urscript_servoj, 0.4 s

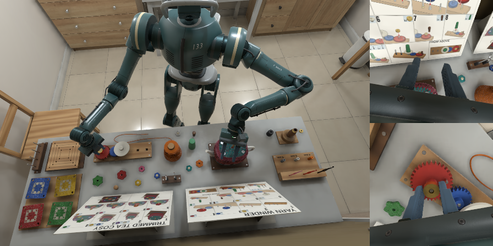R joints 46 18 -5 58 17 -103 -76, 571 -355 74, 1 1 -100, -94 34 0, 27. L joints 53 73 -58 129 -139 68 60, 485 293 230, 71 1 -71, 1 -100 -1, 40. Torso joints 447. Base. Camera 756 190 1052, -42 -13 -90, -26 96 -2
servoj([0.7971, 0.3154, -0.0913, 1.0146, 0.3010, -1.8056, -1.3181]) # right
rq_move(191) # right
servoj([0.9187, 1.2698, -1.0171, 2.2556, -2.4241, 1.1845, 1.0497]) # left
rq_move(163) # left
set_torso([0.447])
set_base([0.000, 0.000, 0.0000])

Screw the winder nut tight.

servoj([0.7959, 0.2574, 0.0088, 1.0173, 0.1815, -1.8293, -0.9465]) # right
rq_move(253) # right
servoj([0.9202, 1.2718, -1.0157, 2.2571, -2.4209, 1.1850, 1.0489]) # left
set_torso([0.446])
set_base([0.000, 0.000, 0.0001])
